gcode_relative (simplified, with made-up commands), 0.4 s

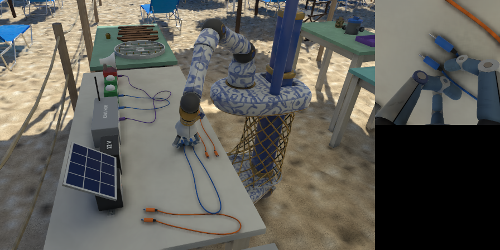R 443 327 12, 2 -31 -95, -6 95 -31, 31, tips 0 28 103, 18 10 133, -18 10 132. Base. Camera 656 1270 735, -20 -82 -54, -97 23 1

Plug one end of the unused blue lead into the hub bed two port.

G91 G1 X0.3 Y-2.1 Z-5.2 A0.0 B0.0 C0.0 S30.0
